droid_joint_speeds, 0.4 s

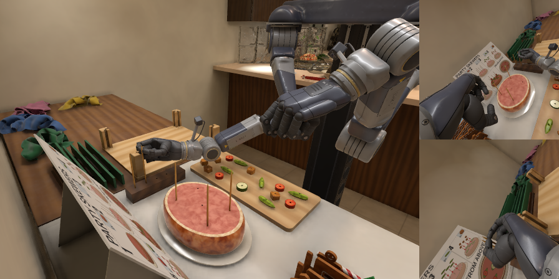R joints -41 39 87 59 131 -29 -79, 685 -269 150, 96 24 14, 24 -97 0, 0, tips 18 38 106, 19 52 108, 6 45 63, -10 42 56, -22 42 51. L joints -6 48 14 93 27 -105 -23, 559 109 283, 4 -24 -97, -81 56 -18, 14, tips 17 -27 106, 17 -68 108, 6 -44 75, -10 -40 66, -21 -39 60. Torso joints 619. Base. Camera 965 328 489, -62 -66 -43, -73 68 1

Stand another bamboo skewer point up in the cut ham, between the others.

[-0.03, 0.01, -0.05, 0.05, 0.12, -0.07, 0.01, 1.00, 0.000, 0.000, 0.000, 0.000, 0.000, 0.000, 0.000, 0.000, 0.000, 0.000, 0.000, 0.000, 0.000, 0.000, 0.000, 0.00, -0.01, 0.00, 0.00, 0.00, 0.00, 0.00, 0.85, 0.000, 0.000, 0.000, 0.000, 0.000, 0.000, 0.000, 0.000, 0.000, 0.000, 0.000, 0.000, 0.000, 0.000, 0.000, 0.002, 0.000, 0.000, 0.000]
